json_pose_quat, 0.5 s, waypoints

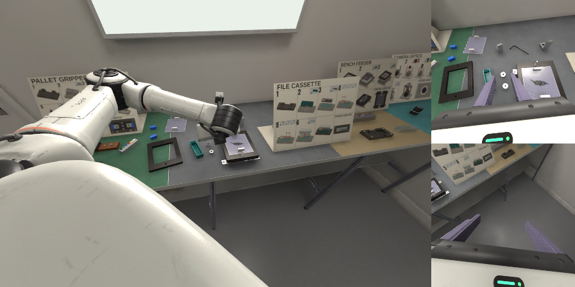R 326 -328 324, 56 4 -83, 0 -100 -5, 128. L 477 323 113, 40 51 -76, 79 -62 0, 42. Base. Head 36 45. Camera 136 48 509, 57 42 -71, 59 -80 0
{"right": {"position": [0.326, -0.328, 0.324], "rotation": [0.024, -0.957, 0.007, -0.290], "gripper": 0.128}, "left": {"position": [0.477, 0.323, 0.113], "rotation": [0.152, -0.843, -0.411, -0.313], "gripper": 0.042}, "base": [0.000, 0.000, 0.000], "head": [0.636, 0.785]}

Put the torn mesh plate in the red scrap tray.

{"right": {"rotation": [0.025, -0.957, 0.007, -0.290]}, "left": {"position": [0.537, 0.211, 0.098], "rotation": [0.137, -0.860, -0.377, -0.315]}, "head": [0.634, 0.784]}
